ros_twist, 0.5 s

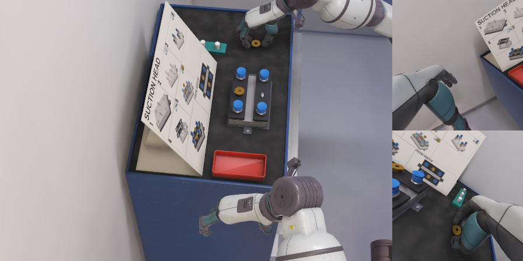R 645 -607 982, 2 -1 -100, 100 -4 2, 33, tips 21 32 153, 35 86 155, 9 84 154. L 683 124 1140, 0 0 -100, -100 0 0, 119, tips 22 14 152, 30 -130 154, 6 -130 154. Base. Camera 709 729 2489, 6 -54 -84, -100 -8 -2

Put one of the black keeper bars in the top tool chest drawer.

right_twist: {linear: {x: -0.011, y: 0.103, z: 0.109}, angular: {x: 0.00, y: 0.00, z: 0.00}}
right_gripper: {position: 0.046}
right_thumb: {thumb_x: 0.002, thumb_y: -0.014, thumb_z: 0.001}
right_index: {index_x: 0.000, index_y: 0.012, index_z: 0.000}
right_middle: {middle_x: 0.002, middle_y: 0.015, middle_z: 0.000}
left_twist: {linear: {x: 0.000, y: 0.000, z: 0.000}, angular: {x: 0.00, y: 0.00, z: 0.00}}
left_gripper: {position: 0.119}
left_thumb: {thumb_x: 0.000, thumb_y: 0.000, thumb_z: 0.000}
left_index: {index_x: 0.000, index_y: 0.000, index_z: 0.000}
left_middle: {middle_x: 0.000, middle_y: 0.000, middle_z: 0.000}
cmd_vel: {linear: {x: 0.000, y: 0.000}, angular: {z: 0.000}}
